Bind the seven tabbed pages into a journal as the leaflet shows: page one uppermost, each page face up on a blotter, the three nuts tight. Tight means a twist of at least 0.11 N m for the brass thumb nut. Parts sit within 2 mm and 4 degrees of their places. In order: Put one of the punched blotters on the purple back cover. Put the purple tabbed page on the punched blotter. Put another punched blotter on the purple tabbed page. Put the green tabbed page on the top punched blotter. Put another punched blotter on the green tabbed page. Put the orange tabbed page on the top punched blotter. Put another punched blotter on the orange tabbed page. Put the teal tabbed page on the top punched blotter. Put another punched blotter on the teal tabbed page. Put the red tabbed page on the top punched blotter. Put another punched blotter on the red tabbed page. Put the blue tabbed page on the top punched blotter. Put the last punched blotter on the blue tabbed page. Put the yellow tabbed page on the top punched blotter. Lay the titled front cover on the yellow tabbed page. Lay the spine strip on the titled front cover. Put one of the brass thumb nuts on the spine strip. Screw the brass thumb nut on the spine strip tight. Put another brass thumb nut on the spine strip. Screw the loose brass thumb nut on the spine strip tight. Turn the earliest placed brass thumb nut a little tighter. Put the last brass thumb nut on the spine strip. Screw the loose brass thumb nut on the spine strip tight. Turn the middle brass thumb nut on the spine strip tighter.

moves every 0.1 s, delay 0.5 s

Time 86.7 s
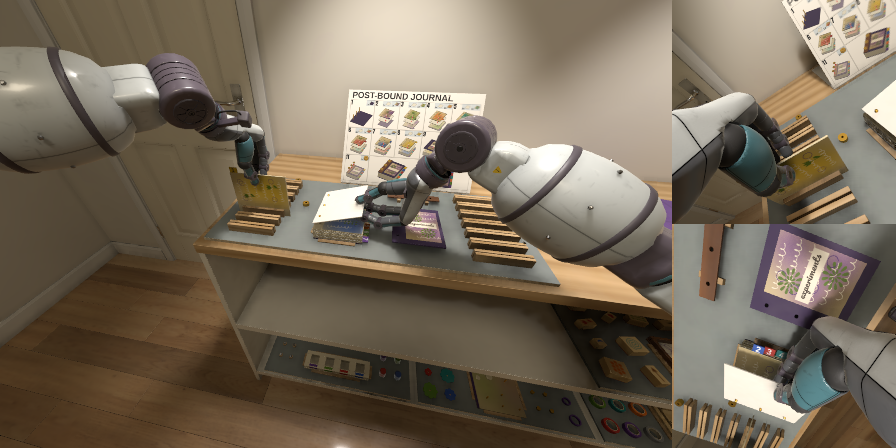C537 R516583375414531540529595489000t522549653i530566655m506567654e630574280 L450574393503600509481510402013t521458653i530426655m506425654e351528292

hold
hold
Rt502507498i499494498m500497499 Lt500499500i500503500m500502500
Rt500502500i500498500m500499500 Lt500496500i500505500m500505500
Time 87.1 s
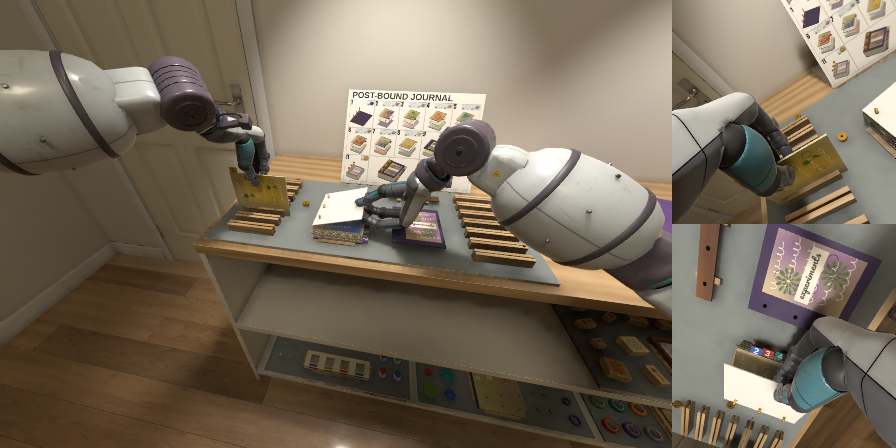C537 R516584375414531541529595489000t522549653i530566655m506567654e630575279 L450575393503600509481510402013t521458653i530426655m506425654e351528292

Rt500499500i500501500m500501500 Li500505500
Lt500496500i500506500m500505500
Rt500499499i500501499m500501499 Lt500497500i500506500m500505500
Rm500501500 Lt500497500m500505500
Rt500496500i500504500m500504500 Lt500499500i500502499m500500499
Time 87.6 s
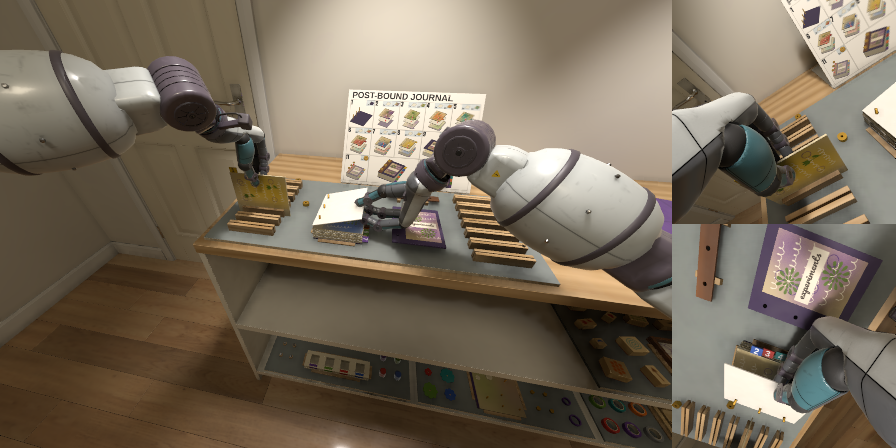C537 R516584375414531541529595489000t522549653i530566655m506567655e630575279 L450575393503600509481510402011t521458653i530427655m506426654e351528292

R501500500t500494500i500507500m500506500 Lt501494498i500504498m500500499
Rt500495500 Lt501489496i499507497m500501498
Rt500498500 Lt501488496i499508497m500503499
L500499500i499509497m500504499
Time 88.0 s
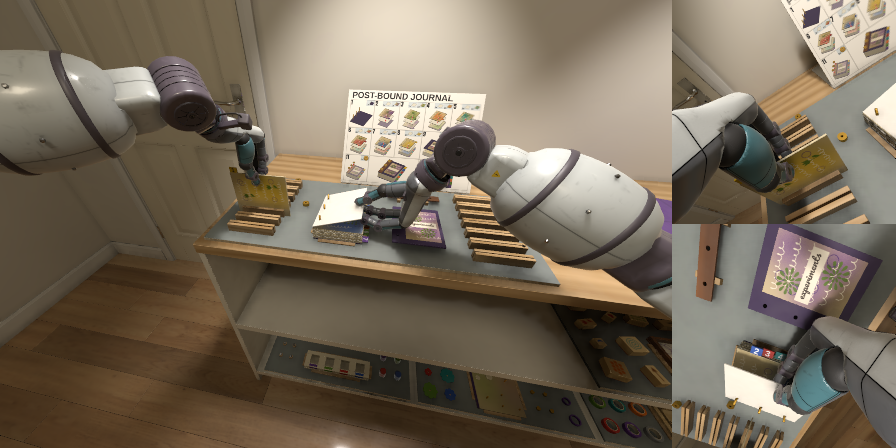C537 R516584375414531541529595489001t522547653i530568655m506569654e630575279 L450575393503600509481510402001t521454653i530433655m506432655e351528292

R502500499500500499500 L500496500
R506500499500500497500m499501501 L500490500
R511499498499500495500 L500481500e502490500
R514498497499500494500 L500471500
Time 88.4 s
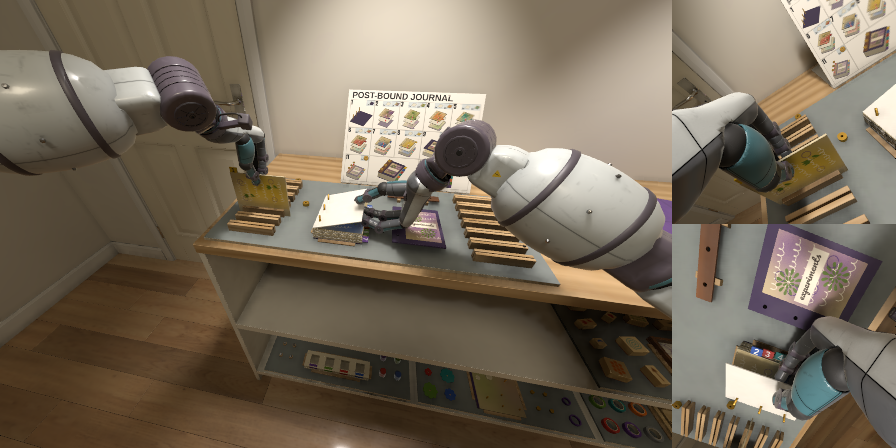C537 R516584375414531541529595489012t521541653i530574654m506574654e630575279 L450575393503600509481510402000t521452653i530434655m506432654e351528292

R519497496499499492500 L500459500
R522494496499498491500 L500451500
R527488495500494489500m501499499 L501446499499501501500e508479504
R531481494502490487500 L505446499498502503500e511477507
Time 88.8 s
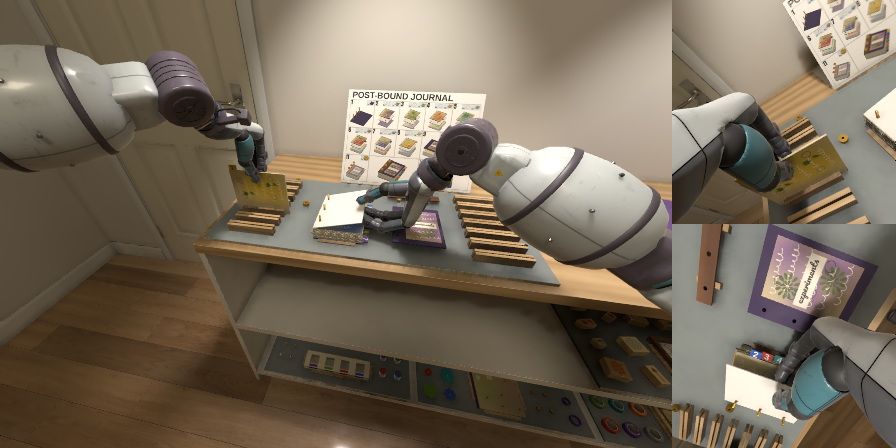C537 R518584374415534541532594489013t521541653i530575654m506575655e631574279 L450572393503600509481510402000t521453653i529434655m505433654e351528292

R536472493505485486500 L512454498496505506500e518475513
R540466492506481484500 L520467498494509509500e526475520
R543463491507477483500 L529482497491514514500e535475527
R545465491507475482500 L536494496488518518500e544474532
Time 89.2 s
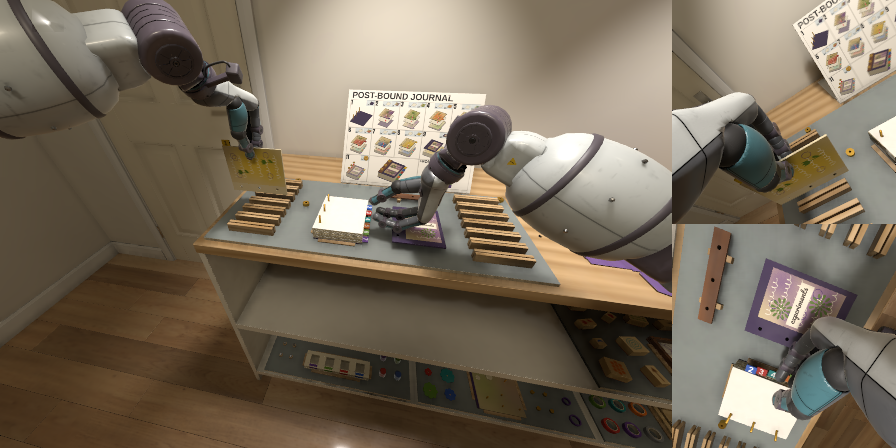C537 R526583373419544538543590488013t521541653i530575654m505575655e633569278 L450555393503600509481510402000t521453653i529434655m505433654e352522292

R545472490508475482500 L542503494486520521500
R546480489508475482500 L545507494485521522500
R546489488508474482500 L546510493485522522500
R546495488508473481500 L545510493485522522500e565483530
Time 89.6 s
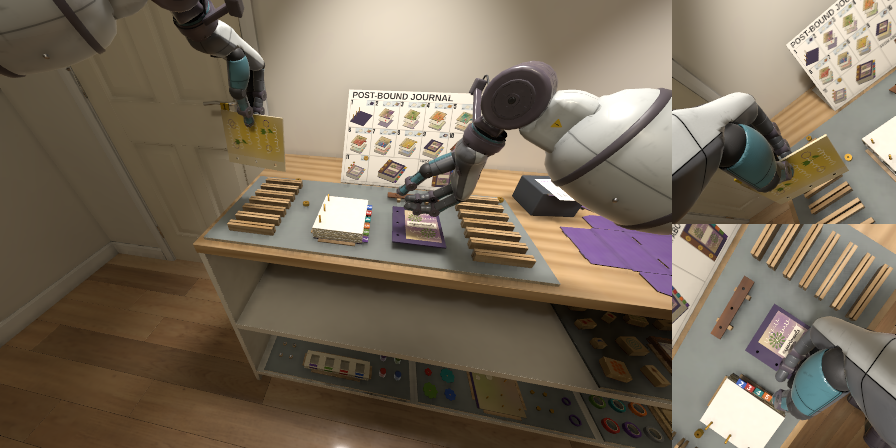C537 R542571369423559524562578507013t521541653i530575654m506574654e639558275 L456538392494600503471501404000t521453653i529434655m505433654e359512297

R545498488509473481500 L545511492486522522500e569484527
R545498487509473481500 L545513491486522522500e570490524
R546500486509473481500 L544521490486521521500e569498522
R546500487509473482500 L542530491486521521500e567505519
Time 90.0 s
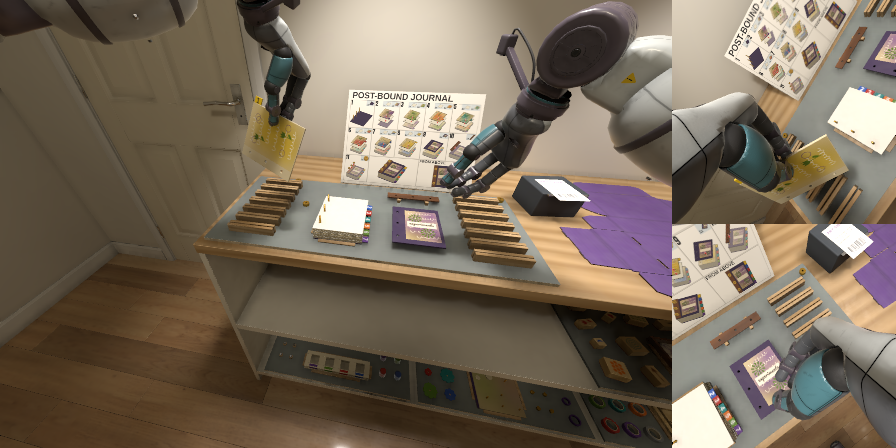C537 R562562363435576505571558540013t521541653i530575654m506574654e645548269 L472539389463592490448471420000t521453653i529434655m505433654e380503312

R545500486508474482500 L540540491486521520500e565512517
R543500486508475482500 L539547491486520520500e565517514
R538500487508477484500 L539551491487519520500e568515509
R532501489506481487500 L537551490488519519500e567512504
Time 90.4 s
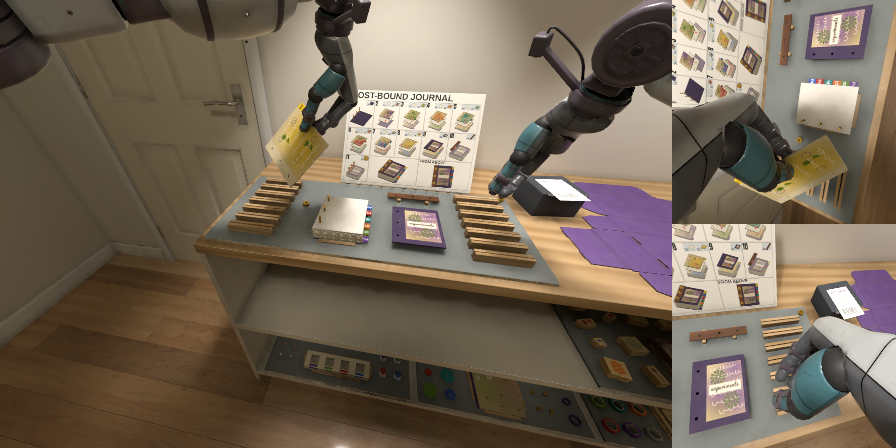C537 R582561358460591494561531573013t521541653i530575654m506574654e653544257 L489543385433574489441439448000t521453653i529434655m505433654e408497323

R523501492504487491500 L533545491489517517500e560517502
R514500496503492495500 L526537493491514513500e546522502
R505500499 L517527495494510509500e532518501
R500500500500499499500 L510517497496506505500
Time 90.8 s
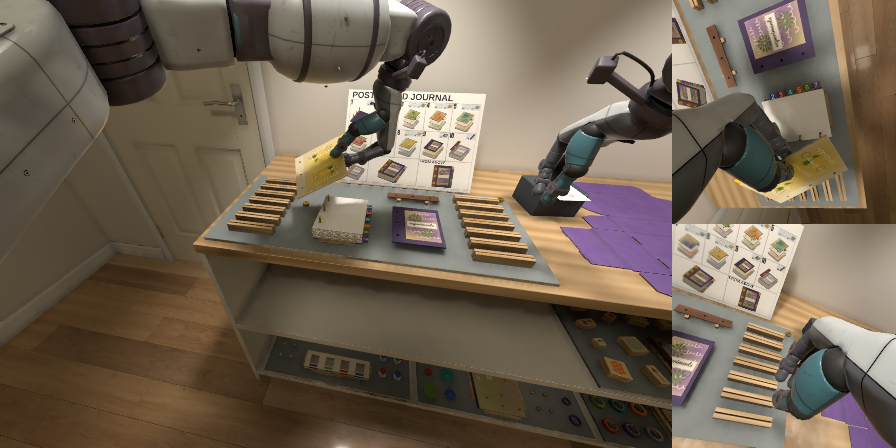C537 R602561352488599496534508594013t521541653i530575654m506574654e660543241 L505560382413549500452415480000t521453653i529434655m505433654e435501331

L505507499498503502500
hold
hold
L496503499501500496500
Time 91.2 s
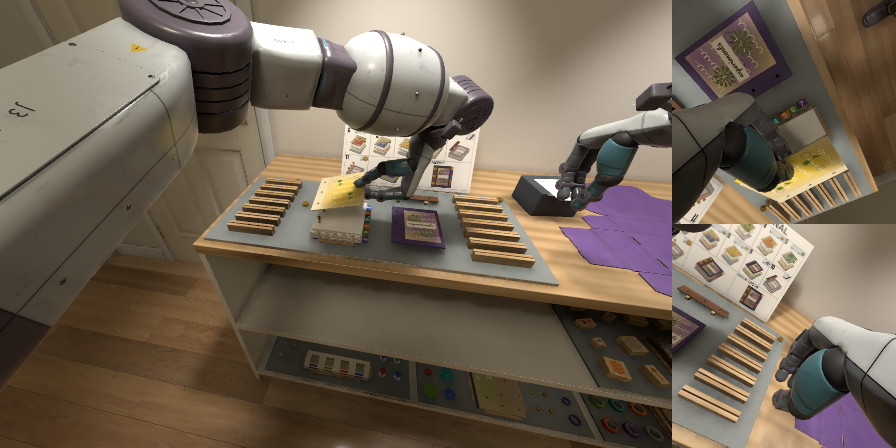C537 R611562350500600501518500598013t521541653i530575654m506574654e663543230 L517577379406529515471404502000t521453653i529434655m505433654e460509332

L493507500502500492500
L493507500
L497506500
R501500500 L500506500
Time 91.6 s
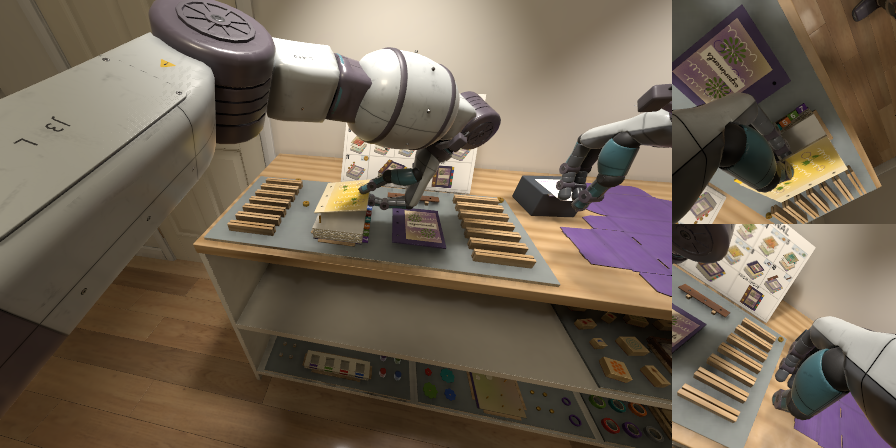C537 R611562350500600500518500598013t521541653i530575654m506574654e664543230 L519579379405527518474404506000t521453653i529434655m505433654e466512332

L501505500
L500503501
L500502501
L500502500
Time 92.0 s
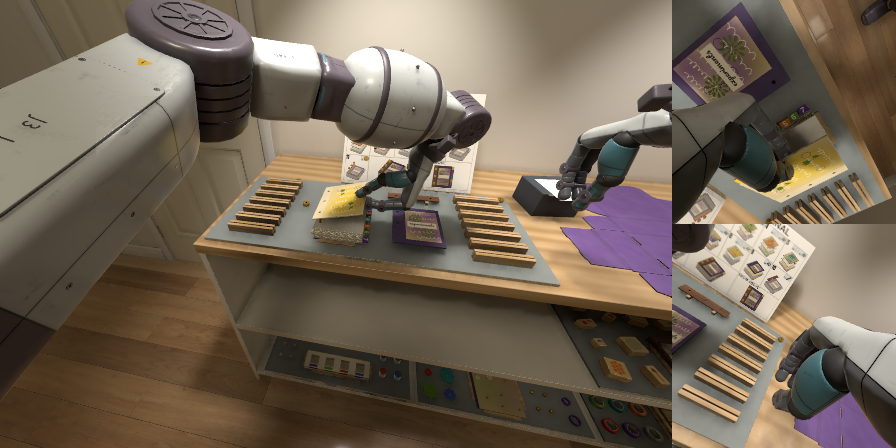C537 R611562350500600500518500598013t521541653i530575654m506574654e664543230 L517582379407533518467406504000t521453653i529434655m505433654e460512333

L500503498
L500504499
L500504500
L500503501
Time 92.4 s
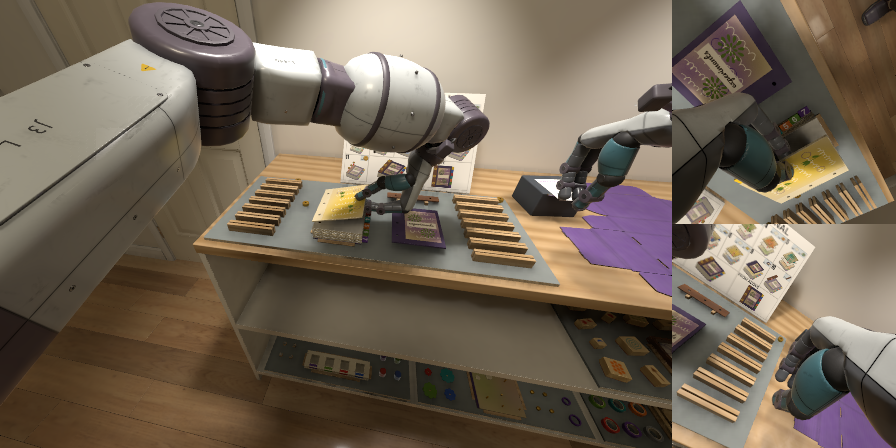C537 R611562350500600500518500598013t521541653i530575654m506574654e664543230 L517584379407533518467406504000t521453653i529434655m505433654e460513333

hold
Lm501504498
hold
hold
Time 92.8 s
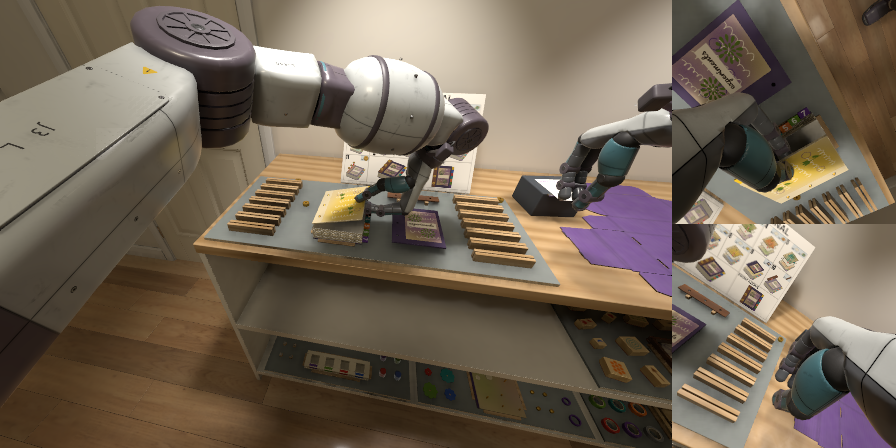C537 R611562350500600500518500598013t521541653i530575654m506574654e664543230 L517585379407533518467406504000t521453653i529434655m505433654e460514334

Rt500490502i500514502m499506501
Rt499464502i500543498m499530501
Rt498437492i500565488m499560493
Rt500428477i499564478m500571481
Rt500448475m501555477
